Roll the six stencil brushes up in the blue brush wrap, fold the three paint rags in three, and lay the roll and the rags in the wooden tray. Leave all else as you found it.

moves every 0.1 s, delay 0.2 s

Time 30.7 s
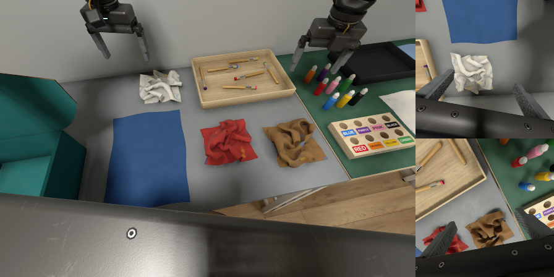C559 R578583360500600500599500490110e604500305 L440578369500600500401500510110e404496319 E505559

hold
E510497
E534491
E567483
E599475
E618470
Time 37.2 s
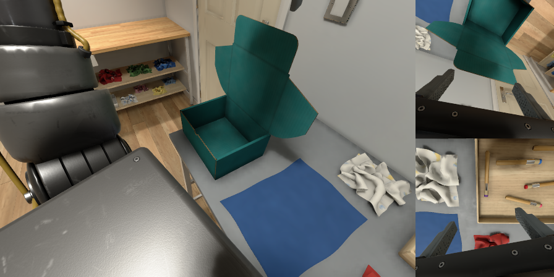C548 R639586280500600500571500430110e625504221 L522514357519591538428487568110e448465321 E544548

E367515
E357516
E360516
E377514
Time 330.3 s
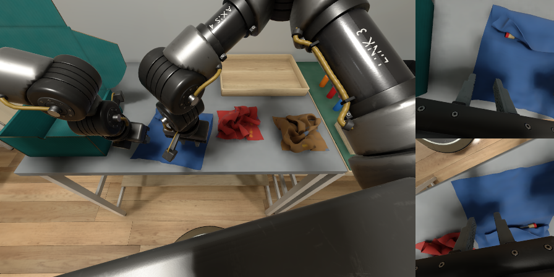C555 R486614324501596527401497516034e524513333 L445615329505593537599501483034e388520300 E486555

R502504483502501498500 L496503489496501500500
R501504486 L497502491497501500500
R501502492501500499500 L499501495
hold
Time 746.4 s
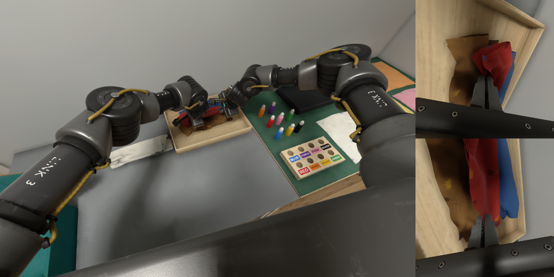C555 R516653399475586544468449580002e581562344 L484653387490586550468449580003e450568314 E486555

hold
hold
hold
hold
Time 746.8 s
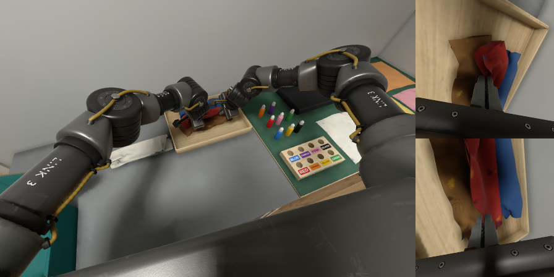C555 R516653399475586544468450580002e582562344 L484654386490586549468450581003e450568313 E486555

hold
R500499499 L500497500
R500498498 L500494499
R501497497 L500491499
R501496497 L500490499
R501496497 L500491500
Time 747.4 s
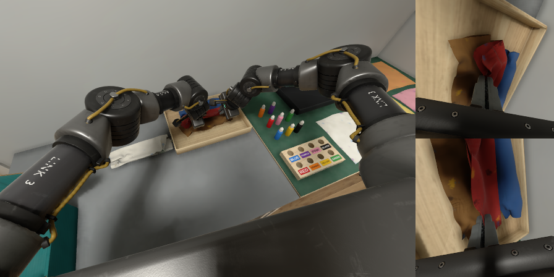C555 R516653398475586544468450580002e582561344 L484652386490586549468450581003e449567314 E486555

R501497498 L500493500
hold
hold
hold
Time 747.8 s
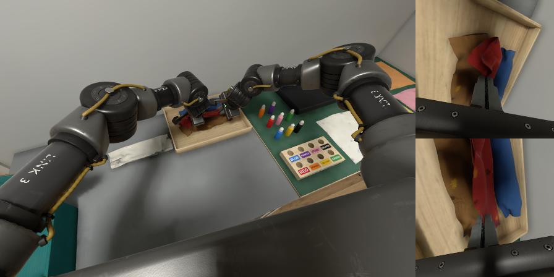C555 R516652398475586544468450580002e583561344 L484649386490586549468450581003e449565314 E486555

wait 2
R501501499499500499500 L502503501500500499500
R503503499498500499500 L505506503499501498500
R504504499498500499500 L507508505499501498500
R504505499498500499500 L509509505499501497500
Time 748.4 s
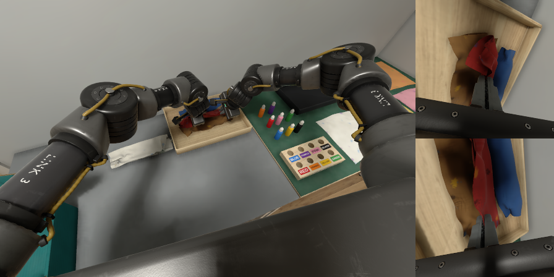C555 R517652398476587543468451581002e583561344 L485650387491587549468451581003e450566314 E486555

R505505499498500499500 L510510504498501497500
R505504498498500499500 L511508504498501497500
R505504498498500499500 L512506504499501498500e517511492
R504504498498500499500 L511506502500501498500e512515494
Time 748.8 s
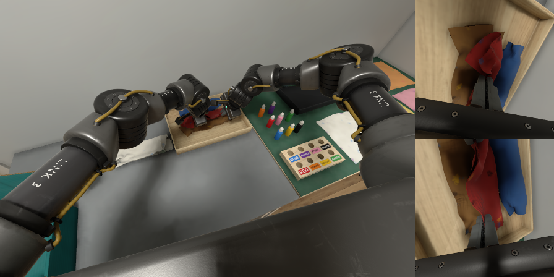C555 R519654397477588541467454582002e583561344 L489654389495588547467454583003e456569312 E486555

R503503499498500500500 L507506500499500499500e505515494
R502502499 L503505500e502513496
L501503500e500508498
L500501500
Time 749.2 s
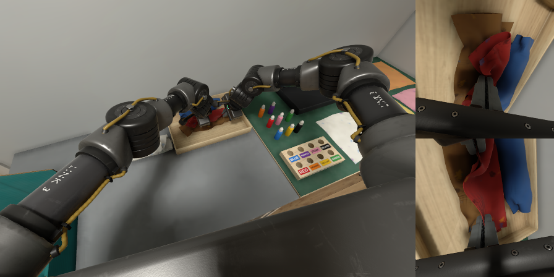C555 R520656397477589538467456583002e583562344 L492656389497589546467456583003e460575310 E486555

hold
hold
hold
R502501499 L500501497499500499500
R503502499499500499500 L500501494
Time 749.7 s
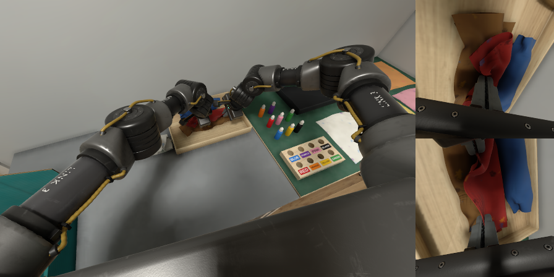C555 R520655396477589538467456583002e583562344 L492656389497589546467456583003e459575310 E486555

R504503498 L500502492
R504503498 L500503492499500500500
R505504498 L501503492
R504503498499500500500 L501502493499500500500
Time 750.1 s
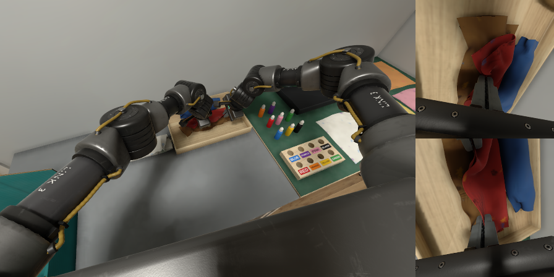C555 R522657396478590538467457584002e584562343 L492657387497589545467457584003e455576310 E486555

R503502499 L501502494
R502501499 L500501495
hold
L500500499
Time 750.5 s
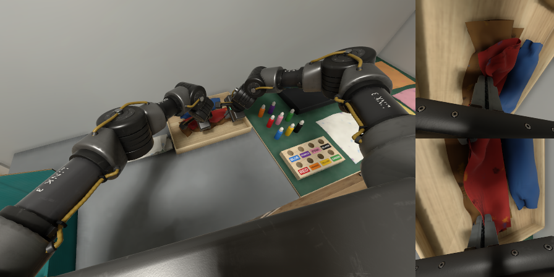C555 R523658395478590537467458584002e585563343 L493658384497590544467457584003e453577310 E486555

R500500500
hold
hold
R500499498500500500523 L500499498500500500523
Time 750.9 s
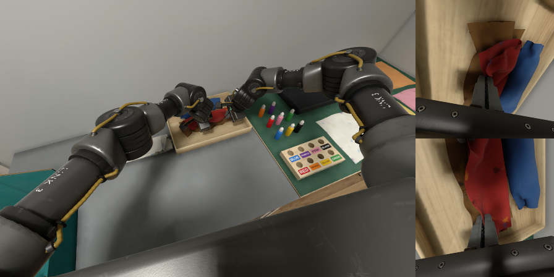C555 R523658395478590537467457584002e585563343 L493658384497590544467457584003e453577310 E486555

R501499496 L501499496
R502499496 L501499496
R502499496 L502499496
R501499497 L501499497
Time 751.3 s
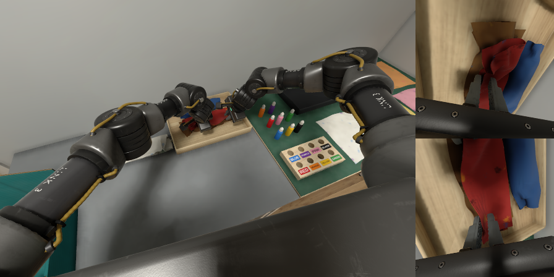C555 R524658394478590537467457584026e586563343 L493658383497590544467457584026e452578311 E486555

R501499497 L501499497
R501497497 L501497497
R501495497 L501495497
R501492496 L501492496
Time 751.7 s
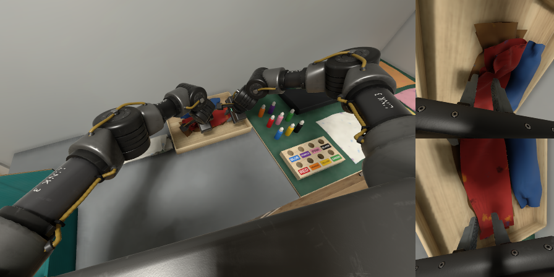C555 R524657393478590537467458584025e587562343 L494657382497590544467457584026e451578311 E486555

R502491494 L502491495
R503488493 L503488493
R504486491 L504486491
R504483490e508485499 L504483489
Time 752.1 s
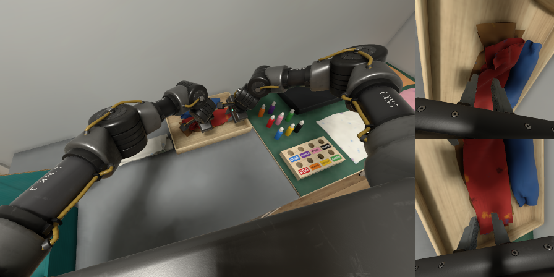C555 R525653391478590537467457584025e589560342 L494653380497590544467457584026e449577311 E486555

R504481489 L504481489
R504480489 L504480489
R504483490 L503483490
R502489494 L502489494
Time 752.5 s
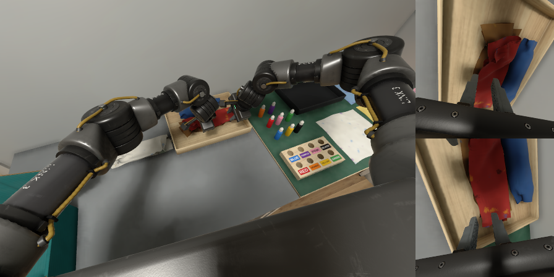C555 R527647387478590537467457584025e593555341 L496647376497589545467457584026e446574312 E486555

L501496498
hold
hold
hold
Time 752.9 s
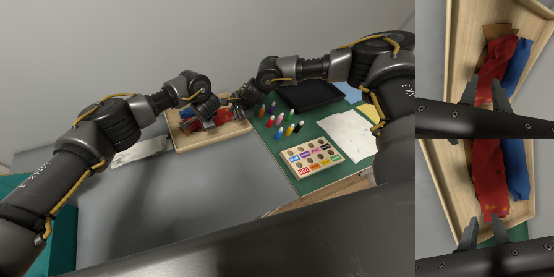C555 R527644385478590537467457584025e595553341 L497644374497590544467457584026e446573313 E486555

R494503503498500499474 L493501502497500499474
R488506507495500498500 L487501506495500498500
R483508510494500497500 L481502509494500497500
R482509511494500497500 L479503510494500497500
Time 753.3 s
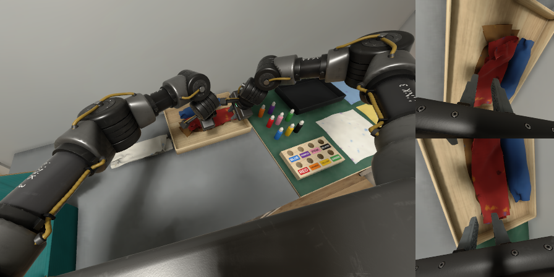C555 R525645387479592534466460585022e590553343 L494644375498591541466461585019e444573313 E486555

R483509511494500497500 L479503510494500497500
R485510510493500497500 L482504509494500497500
R488514508494500498500 L486509506494500498500
R491518506496500498500 L489515504495500499500
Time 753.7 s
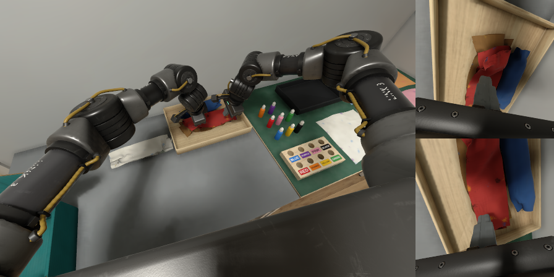C555 R519649391483595526465470589000e578555346 L487645379502594533465470589000e442571314 E486555

R495521504497500499500 L493519502497500499500
R497519502498500499500 L497520501498500499500
R499517500 L498519500
R498512500 L498517499
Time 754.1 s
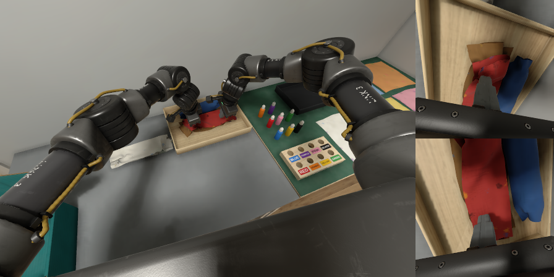C555 R516657393484597520464475590000e570560346 L483652380504596528464475590000e445573313 E486555

R499509500 L497515498
R499507500 L497513499
R500505501 L496510499
R500504501 L498509499
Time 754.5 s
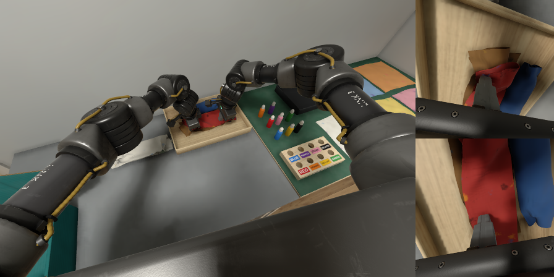C555 R516661393485597520464475590000e568563346 L482659380504596528464475590000e446576312 E486555

R500503500 L498507499
R500502499 L499506499
R500501499
hold
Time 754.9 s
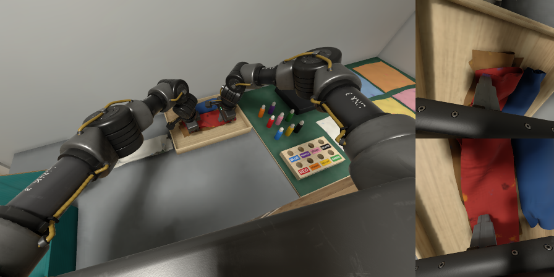C555 R516662393485597520464475590000e568564346 L482662380504596528464475590000e446578311 E486555

hold
L497501499499500500500
L494500497
R500500500 L492500496
L491501495
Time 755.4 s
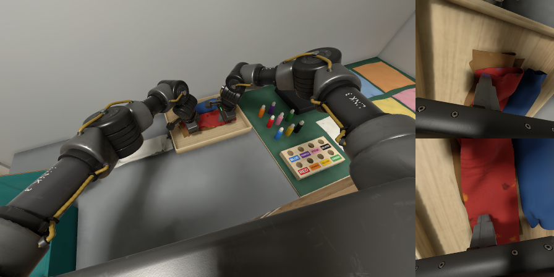C555 R515662393485597521464475590000e568564346 L481662379504596527464476590000e445578312 E486555

L492501496
L493500496
L494500496
L495500497
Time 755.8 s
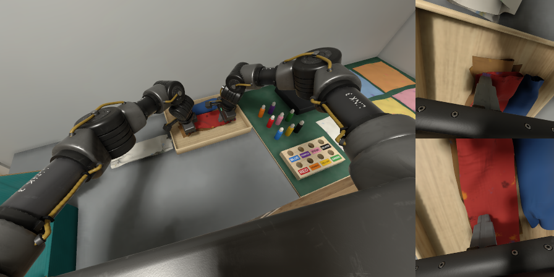C555 R516662393485597520464475590000e568564346 L478662378504596527464476590000e439579312 E486555

L497501498
hold
hold
hold
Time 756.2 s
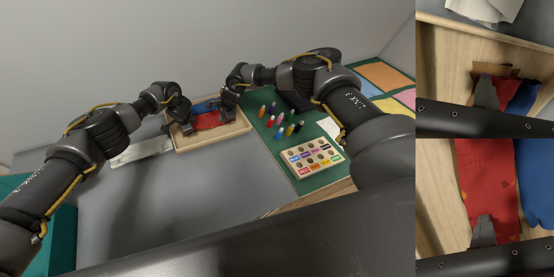C555 R516662393485597520464475590000e568564346 L476662377504596527464476590000e437580311 E486555

R500494499 L500494499
R500488498 L500488499
R499479497499500500500 L499479497
R498474495e505480502 L498475494
R494471490499500500500e505479502 L495471491499500501500
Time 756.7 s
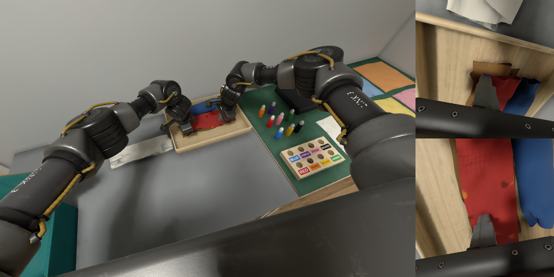C555 R516660393485597520464475590000e570562346 L476659376504596527464476590000e435578312 E486555

R490471486498500501500e503479502 L492472487497499502500
R487472484497500501500 L491472486497499503500e490481505
R488473485 L490474486497499503500e489477505
R490478487498499500500 L491479488497499502500e491478505
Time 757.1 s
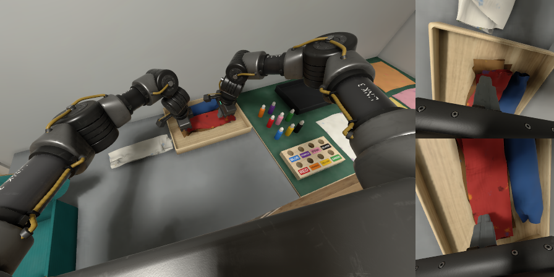C555 R513648389484597518464477591000e571553347 L474648372502597525464477590000e429573313 E486555

R492482490 L493483490497499501500e493481504
R495490495 L496490494498500501500
R498497498499500501500
hold
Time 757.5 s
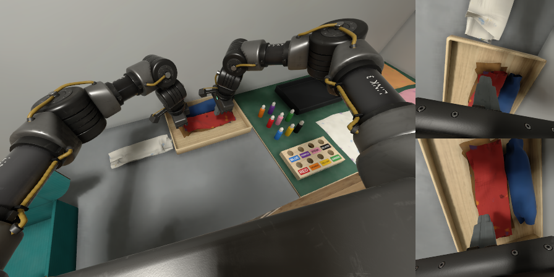C555 R509640384483597516464479591000e571549347 L471640368499597522464479591000e426566315 E486555

hold
hold
Le500495501
Le499486502
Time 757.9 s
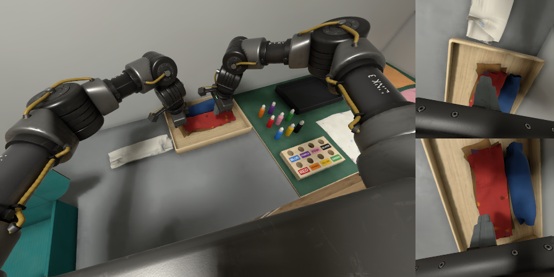C555 R509639384482597515464479591000e571549347 L470640368499598522464479591000e426566315 E486555

Le499478503
Le500473503
R500500499 Le504474504
Le504475502
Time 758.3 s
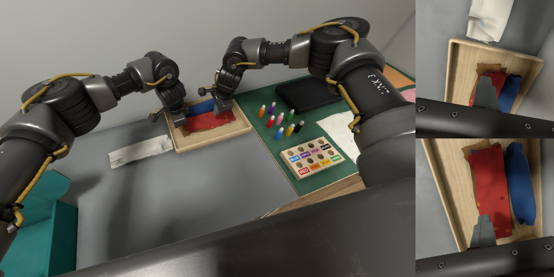C555 R509640384482597515464479591000e571549347 L471640368499598522464479591000e426558316 E486555

Le506475502
Le507474502
Re501500500 Le510475501
hold
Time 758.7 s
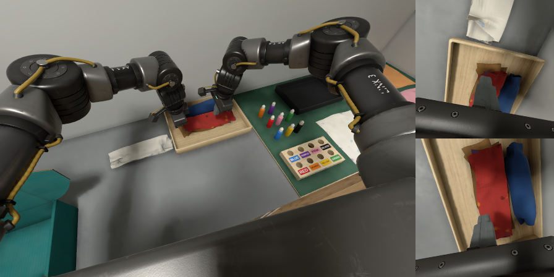C555 R509640384482597516464479591000e571549347 L471640368499598522464479591000e428548317 E486555

hold
hold
hold
R493500497499500499536 L493500497499500500536e495495500
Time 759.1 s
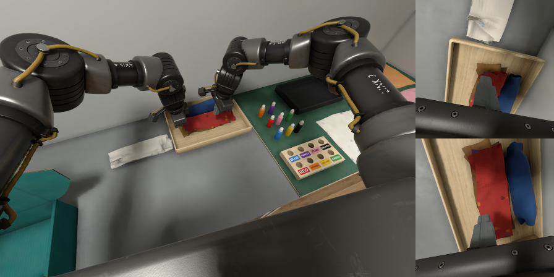C555 R509639384482597515464479591000e571549347 L470640368499598522464479591000e430544317 E486555

R485500492498500500500 L486500493498500501500
R476500488498500500500 L478500489497499502500
R471501484497500500500 L473501486496499502500
R465499482496499500500 L468499484495499503500
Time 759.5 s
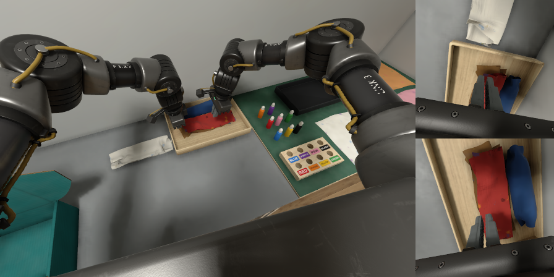C555 R505642382482597514464481591020e566551347 L467642366498598520464480591019e426545317 E486555

R463499481496499501500 L464499482495499503500
R461499479496500501500 L462500481495499503500
R459499479496500501500 L461499481494499503500e475493494
R459500478495500500500 L461500480494500504500e476492493
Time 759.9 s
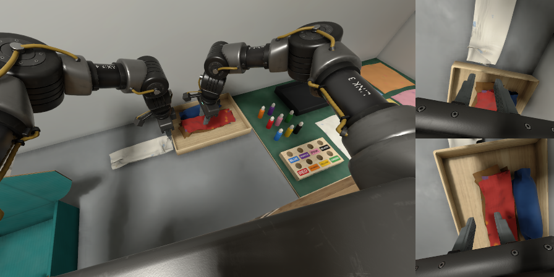C555 R491642375482598509463485592036e555552347 L454642360494599514463485592036e416543315 E486555

R460501479495500500500 L461501480494500504500e477494493
R460503479495500501500 L462504480494500503500e477497493
R461508478495499501500 L462508479494499502500
R463512478496499501500 L463511478494499502500
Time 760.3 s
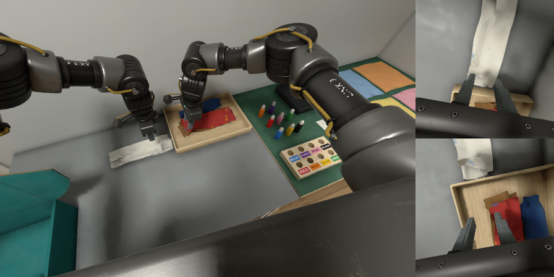C555 R475639367481598502464491593036e540552345 L438640352489599506464490593036e407538312 E486555

R463512479496500501500 L463512479495500502500
R465512480496500501500 L465512480495500502500
R469510482497500501500 L470510482496500502500
R481506489498500501500 L481506488497500502500
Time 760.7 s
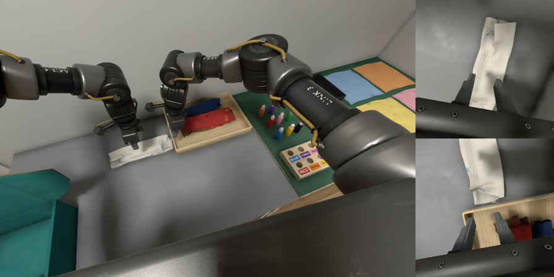C555 R460644358480598496463496593036e526557340 L423644344486599499464496593036e397540309 E486555

hold
R501500500
hold
hold
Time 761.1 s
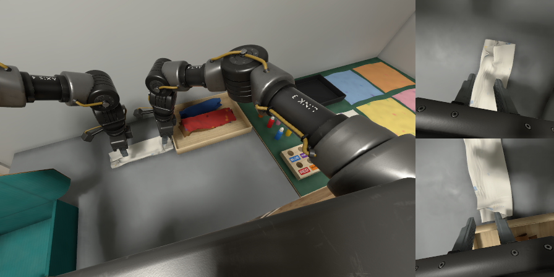C555 R453646354479598493463499593036e522559338 L417647340485599495464499593036e394541308 E486555

hold
R491505495499500500500 L491506495499500500500
R485511491 L485511491
R484515489499500500500 L485515490499500501500e486516494
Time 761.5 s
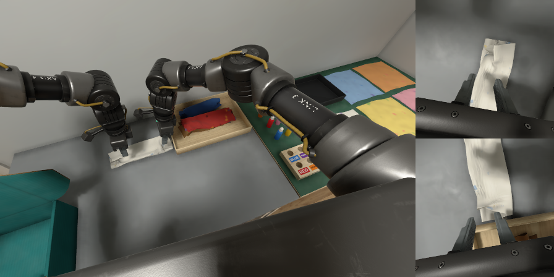C555 R453646354479598493463498593036e521560338 L417647340484599495464499593036e394542308 E486555

R487515491 L489515492
R491513493 L493514494499499500500
R495510496 L496510496
R498506497 L499505497500500500500
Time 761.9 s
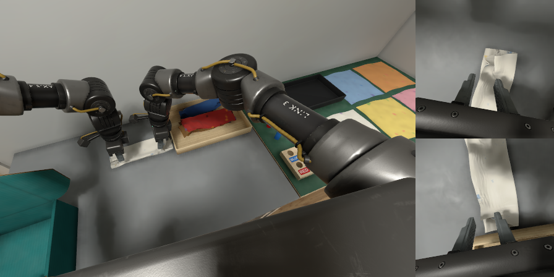C555 R447652350479598492463500593036e515564334 L412652337484598494463500593036e390547306 E486555

hold
hold
hold
L500500500
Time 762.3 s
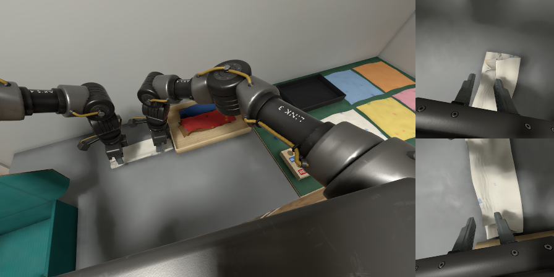C555 R446654349479597492463500593036e514565333 L411654335484598494463500593036e389548305 E486555

hold
hold
R501500501 L500500500
hold
hold
